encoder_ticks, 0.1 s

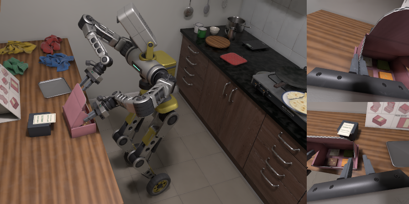R joints 128 32 -120 141 -123 76 106, 408 -112 171, 74 -2 -67, 10 -98 15, 30. L joints 102 35 -122 131 -163 77 111, 476 95 108, 87 -11 -48, -13 -99 0, 2. Torso joints 356. Base. Camera 875 1224 1141, -48 -64 -60, -84 54 8
3508,2407,679,3650,648,2918,3249,30,3209,2448,666,3540,192,2919,3312,2,356,0,0,2048

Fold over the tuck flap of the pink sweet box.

3628,2480,625,3612,774,2762,2893,37,3210,2451,667,3540,197,2914,3311,0,355,0,0,2048
